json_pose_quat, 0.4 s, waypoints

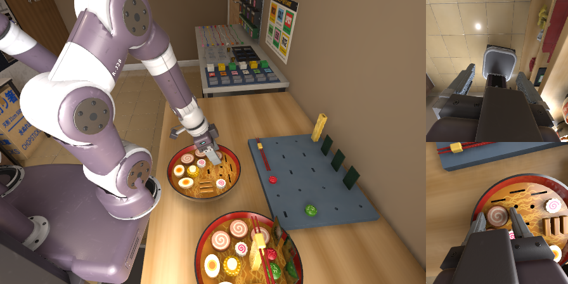R 295 -362 84, 7 -37 -93, -98 -20 0, 56. L 341 78 104, 0 0 -100, 0 -100 0, 94. Base. Camera -208 -423 594, 74 10 -67, 10 -99 -3
{"right": {"position": [0.295, -0.362, 0.084], "rotation": [0.120, 0.760, -0.622, 0.148], "gripper": 0.056}, "left": {"position": [0.341, 0.078, 0.104], "rotation": [0.000, 1.000, 0.000, -0.001], "gripper": 0.094}, "base": [0.000, 0.000, 0.000]}

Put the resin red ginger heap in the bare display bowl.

{"right": {"position": [0.294, -0.364, 0.101], "rotation": [0.116, 0.759, -0.624, 0.146]}}
